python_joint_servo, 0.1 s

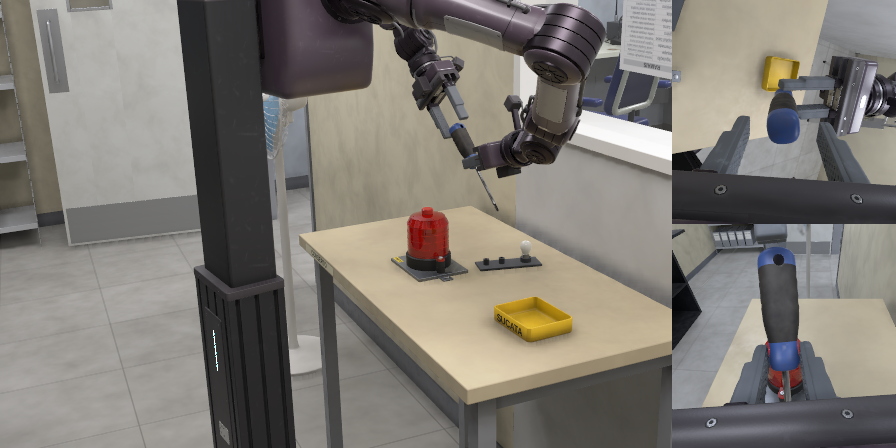R joints 60 59 -101 104 -12 32 -137, 400 -46 1051, 0 94 -35, 100 0 0, 26. L joints 92 53 -110 120 -35 9 -24, 400 22 1119, 0 -67 -74, 0 -74 67, 60. Torso joints 919. Base. Camera -651 -1378 1476, 45 84 -31, 87 -49 -5
right.servo_j([1.041, 1.037, -1.767, 1.819, -0.208, 0.554, -2.393])
right.gripper.move(0.026)
left.servo_j([1.606, 0.923, -1.928, 2.098, -0.606, 0.164, -0.412])
left.gripper.move(0.060)
torso.move(0.919)
base.move(0.000, 0.000, 0.000)

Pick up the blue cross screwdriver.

right.gripper.move(0.000)
left.servo_j([1.551, 0.857, -1.934, 2.060, -0.569, 0.116, -0.418])
